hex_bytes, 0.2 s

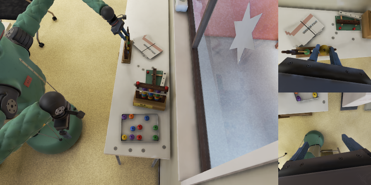R -293 836 307, 0 100 0, 10 0 -100, 110. L -70 1018 1040, 55 82 -18, -30 0 -95, 33. Base. Camera 1221, 2 87 49, 100 -3 0

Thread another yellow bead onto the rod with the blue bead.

8008008008008008000007D27F3848800800800FC8800800800
